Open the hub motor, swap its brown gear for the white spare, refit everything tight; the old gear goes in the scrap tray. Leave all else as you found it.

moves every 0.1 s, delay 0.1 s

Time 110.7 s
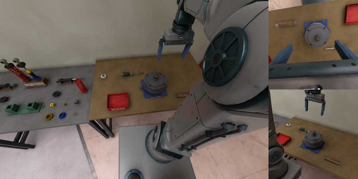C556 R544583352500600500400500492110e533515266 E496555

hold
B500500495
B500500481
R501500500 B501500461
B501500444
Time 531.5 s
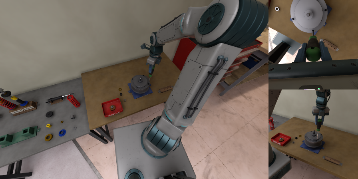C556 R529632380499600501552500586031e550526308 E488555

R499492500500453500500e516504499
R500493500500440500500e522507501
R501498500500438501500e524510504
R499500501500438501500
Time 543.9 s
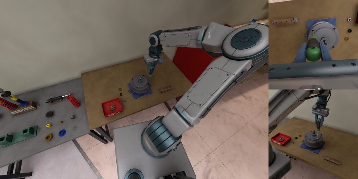C556 R529633379500600498404500473031e579543315 E488555

R500502501499560500500e476480494
R500502500500559500500
R500502500500559500500e476484494
R500502500499560500500
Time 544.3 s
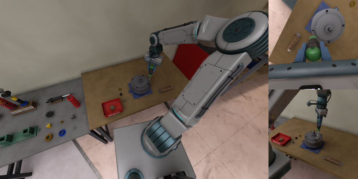C556 R529633380499600499416500554031e569535312 E488555

R500502501499560500500e476488496
R500502500499560500500
R500502500499559499500e477491497
R500502500499559500500
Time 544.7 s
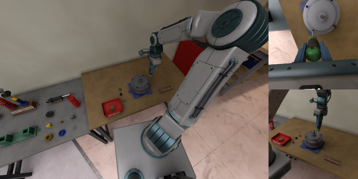C556 R529633380498600500486500599031e559530310 E488555

R500502499499559500500e480493497
R500502499500560500500
R500502499500556500500e484495498
R499502500499536500500
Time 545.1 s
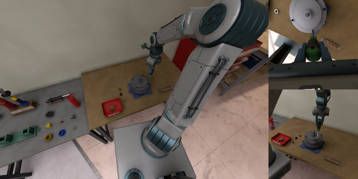C556 R529633380499600501565500576031e550526308 E488555

R500502500499514500500
hold
hold
R499496500500475500500
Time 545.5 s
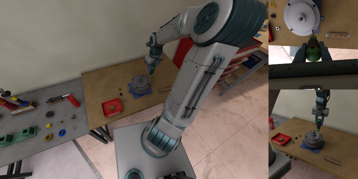C556 R529633379499600502586500551031e548525308 E488555

R499492501500450500500
R499493501500437500500e519505500
R500498500500437500500e523508503
R500501500500438501500
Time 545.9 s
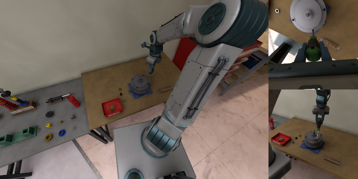C556 R529630380499600501546500589031e552526308 E488555

R499500500501438501500e524510505
R499500500501437500500
R500500500501437500500e526513506
R500500500500438500500
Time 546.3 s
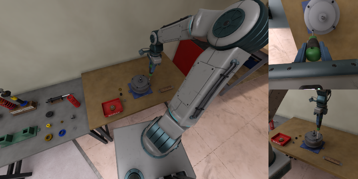C556 R529631380499600500459500591031e561530310 E488555

R500499499500438500500e528517507
R500500499501438500500
R500500499501438500500e527521507
R500500499500438500500
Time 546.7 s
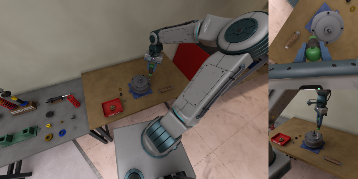C556 R529631379500600498403500525031e572537312 E488555

R500500499500438500500e526524508
R501500499501437500500
R501500499501437500500e524526508
R501500500500438500500
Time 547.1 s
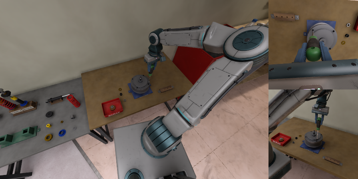C556 R529631379501600499420500440031e583546315 E488555

R501501500500438500500e520528509
R501500500501438501500
R501500500501437501500e518528507
R501501500501437500500
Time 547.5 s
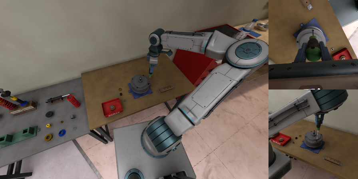C556 R530631379502600500496500400031e591557319 E488555

R500504500501442500500e513527509
R500505500500463500500e509520507
R500506500500488500500
R499504500500518500500
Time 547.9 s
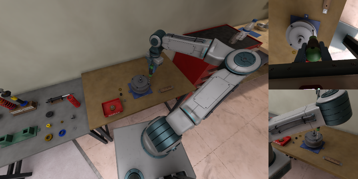C556 R530632379501600501566500425031e597568322 E488555

R499503499500541499500
R499502500499552499500e488479495
R499501500499553500500
R500501500499553500500e487479494
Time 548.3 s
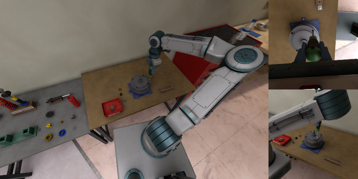C556 R530633379502600501528500404031e594562321 E488555

R499501500499554500500
R499501500499554499500e484478495
R499501500499554499500
R499501500499554500500
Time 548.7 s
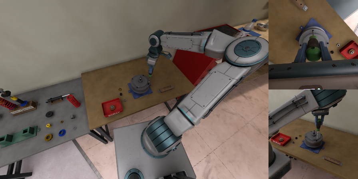C556 R529633379501600499454500411031e588553318 E488555

R499501500499551500500e482480495
R499501500499533499500
R500501500500514500500
hold
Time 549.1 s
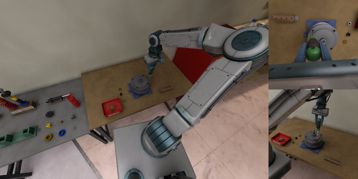C556 R529633379501600499410500456031e582546316 E488555

R500501500500502500500
hold
hold
R500501501500516500500
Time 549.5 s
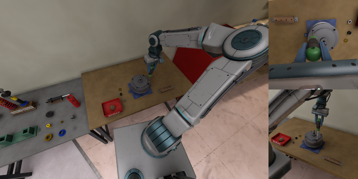C556 R529633379501600499409500458031e581545316 E488555

R500501501499530500500e490491497
R500501501499537500500
R500501500500536500500
R500501500500525500500
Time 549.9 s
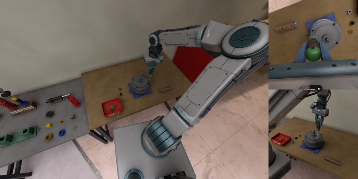C556 R529633379500600498401500488031e578542315 E488555

hold
hold
hold
R500493500500490501500e507505501
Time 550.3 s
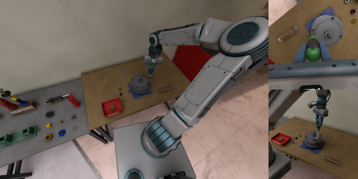C556 R529633379500600499400500508031e575539314 E488555

R499486502500476500500e512508501
R499482506500458500500e516514506
R497485511501446500500e517520512
R495488515501440501500e517526517
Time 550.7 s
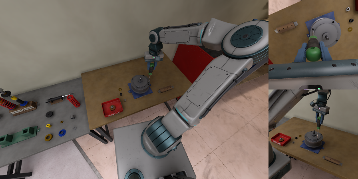C556 R529628380501600499403500477031e579543315 E488555

R495491517501439501500e515528520
R495493518501439501500e512529522
R495495518501439501500e508529522
R495497519501439500500e505529523
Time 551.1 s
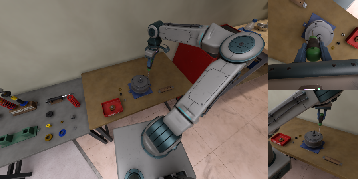C556 R527624387500600499455499411031e585554322 E488555

R494499519502439500500e502528523
R494501519502439500500e499527522
R495503518501439500500e497526521
R495504518501438500500e496526520
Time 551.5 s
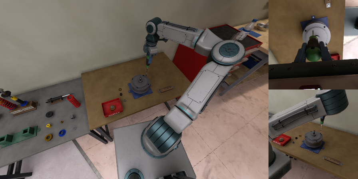C556 R524623395500600500539500408031e586566332 E488555

R495507517501439500500e496524518
R496512512501445500500e498523514
R497513508501453500500e501521510
R498509504501471500500
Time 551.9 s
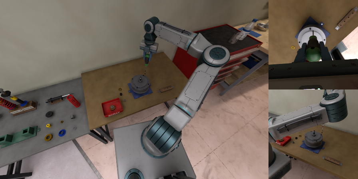C556 R523626402500600500595500469031e585576339 E488555

hold
hold
hold
R498500500500519500500
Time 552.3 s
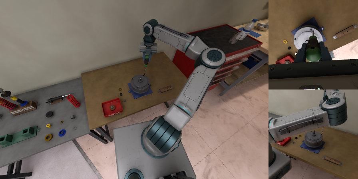C556 R522629403500600501600500494031e585579341 E488555

R496500501500537500500e495490499
R494500501500546500500e493489500
R495500502499546500500e493489500
R495499502499547500500e492487500
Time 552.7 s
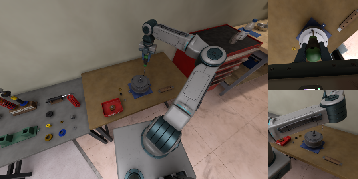C556 R521629403501600501589500454031e583576341 E488555

R494499502499547500500e491486499
R494500501500547500500e491487499
R495500501500544500500e492488499
R497499501500528500500
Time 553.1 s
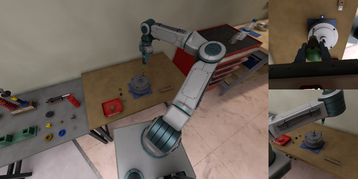C556 R518629404501600500540500408031e580571340 E488555

hold
hold
R500500500500500500500
hold
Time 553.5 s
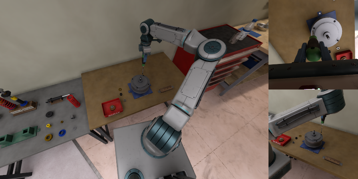C556 R518629404501600500516500401031e578569340 E488555

R500500499
R504501498500501500500
R508501497
R507503497500501500500
R503504499500501500500
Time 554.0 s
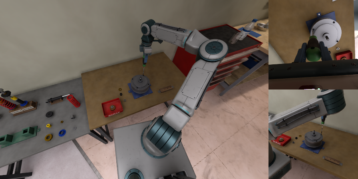C556 R520629403501600500515500401031e579569339 E488555

R500506500
R499506500499505500500
R500504499499524500500e498496499
R500503500499546500500e495489497
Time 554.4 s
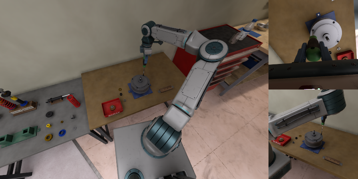C556 R520631403501600500509500400031e580569339 E488555

R499502500499558500500
R499502500499561499500e489482495
R499502500499562499500
R499502500499562500500e488483495
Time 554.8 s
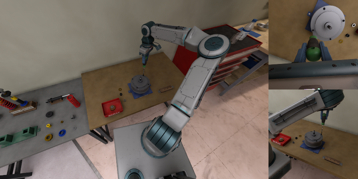C556 R519632403500600500434500425031e577563338 E488555

R499502500499561500500
R499502501499561499500e486484496
R499502501499561499500
R500502501499561500500e485484495
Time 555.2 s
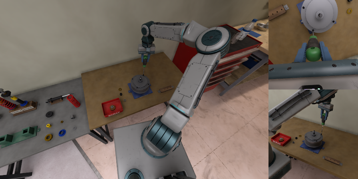C556 R519632403500600499400500502031e571555335 E488555

R500502500500561500500
R500502500500561500500e484485495
R499502501499561499500
R500502501499561500500e482487496
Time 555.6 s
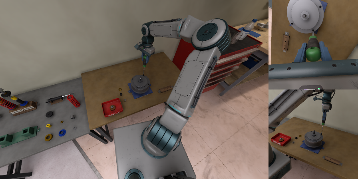C556 R519631404500600500437500578031e565548333 E488555

R500502500499561500500
R500502500500561500500e482487495
R500502500499561499500
R500502500499557499500e483490496
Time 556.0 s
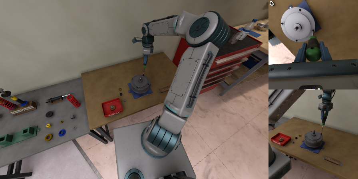C556 R519632404499600500519500598031e557542331 E488555

R500502499500537500500
R500502499500515500500
hold
hold
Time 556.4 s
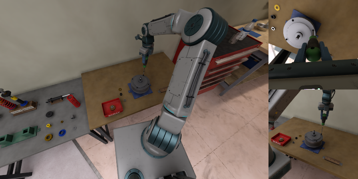C556 R519632403499600501559500581031e552539329 E488555

R499496500500474500500
R499492500500449500500e515507502
R500493501500438500500e520511504
R501498500500438500500e521514505
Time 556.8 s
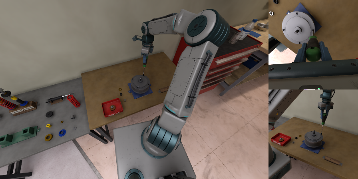C556 R519630403500600500518500598031e555541329 E488555

R500501500500438500500
R499500500500438501500e519515506
R499500500500438501500
R500500499501437501500e519517506
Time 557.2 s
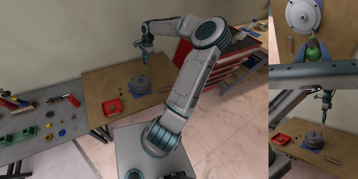C556 R519630404500600499435500576031e563546332 E488555

R500500499501437500500
R500500499501438500500e517519507
R500500499500438500500
R501500499500438500500e516520507
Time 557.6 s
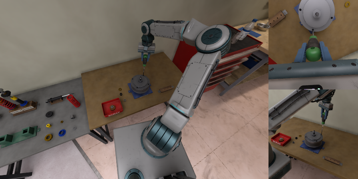C556 R519630403500600500400500497031e570553334 E488555

R501499500501438500500
R501500500501438500500e513520506
R500500500500437500500
R500501499500437500500e511520506
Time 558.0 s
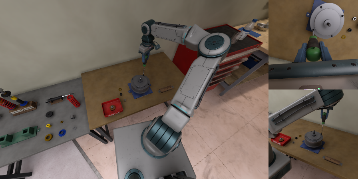C556 R520630403501600500440500420031e576561337 E488555

R501500500501437501500
R501500500501438501500e511520505
R501500500501438500500
R500501500500438500500e507520506
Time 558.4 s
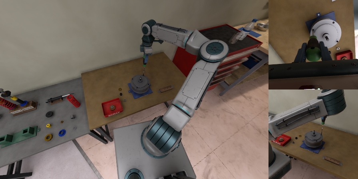C556 R520630403500600500525500403031e580569339 E488555

R501501500500437500500
R501503501501441500500e506519505
R500505501501462500500
R499506500500489500500
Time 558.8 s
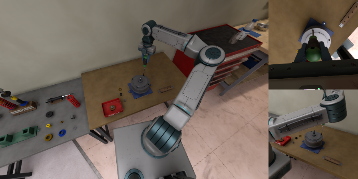C556 R520631403501600501589500454031e583577341 E488555

R499505499500522500500
R499505499499548500500e498490496
R499505499499561500500e496487496
R499505500499564500500e495485496
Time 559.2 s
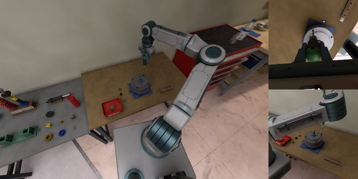C556 R520631404501600501565500424031e582575341 E488555

R499505500499564500500e494484496
R498505500499564501500e492484496
R498505500499564501500e491483495
R498505500499564501500e491483495
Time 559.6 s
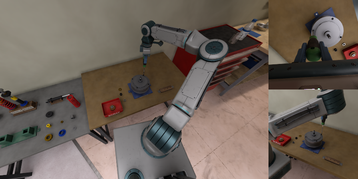C556 R520631403501600500482501402031e579568339 E488555

R498505500499564501500e491483495
R499505500499564501500e489483496
R498505501499564501500e488483495
R498505501499564501500e487483495
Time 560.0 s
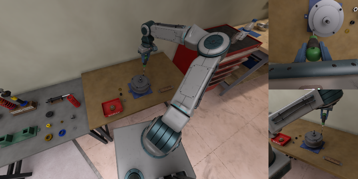C556 R519631403501600500412501452031e575560337 E488555

R498505501499564500500e486483495
R499505501500564501500e486482494
R499505501500564501500e485483494
R500505501500564500500e485484494
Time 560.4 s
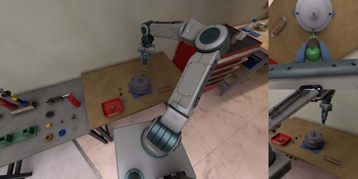C556 R519631403500600499408501539031e569553335 E488555

R499505502500564500500e483484494
R500505502500564500500e482484494
R500505501501564500500e481485494
R500505501501565500500e481485494
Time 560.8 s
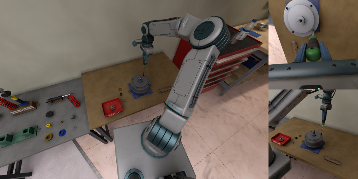C556 R519631404499600499472501596031e562546333 E488555

R501505501500565499500e480486494
R501505501500560499500e481489496
R501505501500539499500
hold
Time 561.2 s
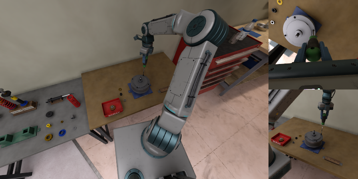C556 R519631404499600500553500585031e554541330 E488555

R501505500500504500500
hold
hold
R501498501
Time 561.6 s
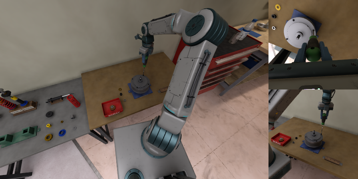C556 R519631404499600500558500581031e553540330 E488555

R501493501500498500500
R501491501500480500500
R500493499501459500500e513505501
R500497500501445500500e518510504
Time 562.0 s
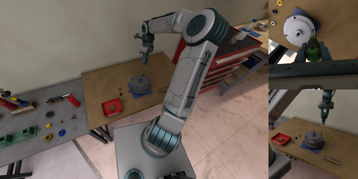C556 R519629404499600500542500591031e554540329 E488555

R501499500500440500500
R500499500500439500500e518513506
R499499500501439500500
R500499500501439500500e519515506
